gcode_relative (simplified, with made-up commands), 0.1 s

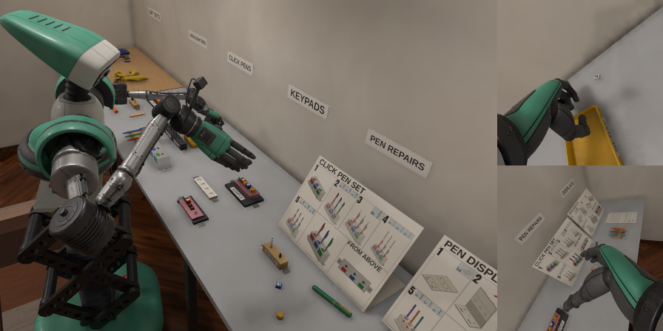R 477 -291 408, 66 46 -59, 43 -88 -20, 96, tips 15 -12 123, 21 106 124, 4 106 125, -13 107 122, -28 104 102. L 573 448 58, -3 0 -100, -96 -28 3, 17, tips 17 -24 107, 17 -69 107, 6 -44 74, -10 -40 66, -21 -39 59. Base. Camera 223 -1138 919, 27 79 -54, 95 -29 6

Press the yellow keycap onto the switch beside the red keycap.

T2 G91 G1 X2.4 Y22.8 Z-3.7 A0.0 B0.0 C0.0 S17.8
